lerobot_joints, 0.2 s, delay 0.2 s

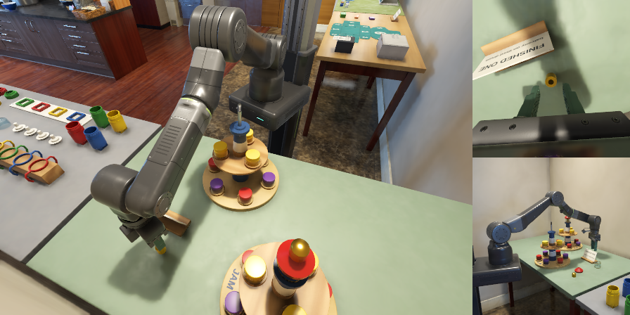R joints -18 73 38 0 69 18, 761 165 71, 0 0 -100, -1 100 0, 38. Torso joints 458. Base. Camera 799 498 626, -51 -48 -72, -66 75 -3
{"j1.pos": -18.4, "j2.pos": 73.0, "j3.pos": 38.0, "j4.pos": 0.0, "j5.pos": 68.9, "j6.pos": 18.1, "grip.pos": 35, "t1.pos": 457.9, "forward.pos": 0.0, "left.pos": 0.0, "turn_left.pos": 0.0}

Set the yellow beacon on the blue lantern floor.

{"j1.pos": -18.4, "j2.pos": 76.0, "j3.pos": 37.6, "j4.pos": 0.0, "j5.pos": 66.3, "j6.pos": 18.1, "grip.pos": 35, "t1.pos": 457.9, "forward.pos": 0.0, "left.pos": 0.0, "turn_left.pos": 0.0}
